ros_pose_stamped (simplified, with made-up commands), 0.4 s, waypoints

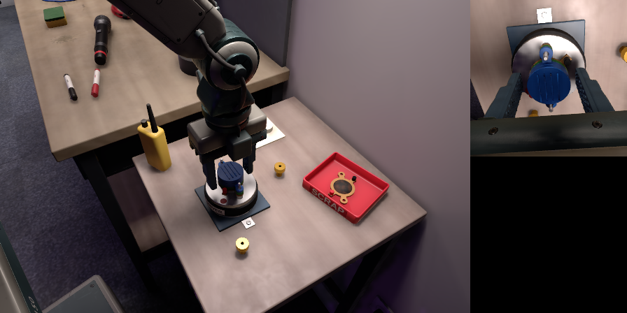R 513 -101 74, 0 0 -100, 98 -21 0, 59. Base. Camera 281 -396 511, 44 53 -73, 75 -66 -2
pose: {position: {x: 0.5133, y: -0.1007, z: 0.0736}, orientation: {x: -0.778, y: -0.628, z: 0.001, w: 0.000}}
gripper: {position: 0.0593}
base: {forward: 0.0000, left: 0.0000, turn_left: 0.000}

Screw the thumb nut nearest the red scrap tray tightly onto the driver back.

pose: {position: {x: 0.5306, y: -0.1040, z: 0.1131}, orientation: {x: -0.660, y: -0.752, z: -0.003, w: 0.001}}
